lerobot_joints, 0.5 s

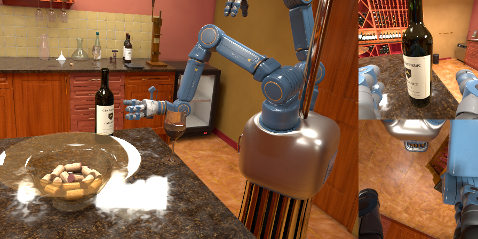R joints -38 21 22 68 -19 109 -34, 307 44 545, 0 0 -100, 0 100 0, 115, tips 0 -72 116, 15 70 117, -15 70 117. L joints -13 65 -40 112 43 -75 97, 550 415 146, 67 74 0, 74 -67 0, 110, tips 0 67 116, 15 -65 117, -15 -66 117. Torso joints 431. Camera -326 1395 576, 51 -79 -33, -82 -57 9
{"right_j1.pos": -37.7, "right_j2.pos": 20.9, "right_j3.pos": 22.0, "right_j4.pos": 68.3, "right_j5.pos": -18.7, "right_j6.pos": 109.1, "right_j7.pos": -34.0, "right_grip.pos": 100, "right_thumb_x.pos": 0.0, "right_thumb_y.pos": -71.6, "right_thumb_z.pos": 115.8, "right_index_x.pos": 15.3, "right_index_y.pos": 70.4, "right_index_z.pos": 117.4, "right_middle_x.pos": -15.3, "right_middle_y.pos": 70.4, "right_middle_z.pos": 117.4, "left_j1.pos": -12.9, "left_j2.pos": 65.5, "left_j3.pos": -39.5, "left_j4.pos": 112.1, "left_j5.pos": 42.6, "left_j6.pos": -74.9, "left_j7.pos": 97.2, "left_grip.pos": 96, "left_thumb_x.pos": 0.0, "left_thumb_y.pos": 67.4, "left_thumb_z.pos": 115.6, "left_index_x.pos": 15.1, "left_index_y.pos": -65.0, "left_index_z.pos": 117.2, "left_middle_x.pos": -15.3, "left_middle_y.pos": -65.6, "left_middle_z.pos": 117.3, "t1.pos": 430.8}

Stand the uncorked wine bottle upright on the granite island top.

{"right_j1.pos": -37.6, "right_j2.pos": 20.8, "right_j3.pos": 22.0, "right_j4.pos": 68.3, "right_j5.pos": -18.7, "right_j6.pos": 109.0, "right_j7.pos": -34.1, "right_grip.pos": 100, "right_thumb_x.pos": 0.0, "right_thumb_y.pos": -71.6, "right_thumb_z.pos": 115.8, "right_index_x.pos": 15.3, "right_index_y.pos": 70.4, "right_index_z.pos": 117.4, "right_middle_x.pos": -15.3, "right_middle_y.pos": 70.4, "right_middle_z.pos": 117.4, "left_j1.pos": -13.7, "left_j2.pos": 65.3, "left_j3.pos": -39.1, "left_j4.pos": 113.6, "left_j5.pos": 43.4, "left_j6.pos": -76.0, "left_j7.pos": 97.4, "left_grip.pos": 96, "left_thumb_x.pos": 0.0, "left_thumb_y.pos": 67.3, "left_thumb_z.pos": 115.6, "left_index_x.pos": 15.2, "left_index_y.pos": -64.7, "left_index_z.pos": 117.2, "left_middle_x.pos": -15.3, "left_middle_y.pos": -64.6, "left_middle_z.pos": 117.2, "t1.pos": 430.8}
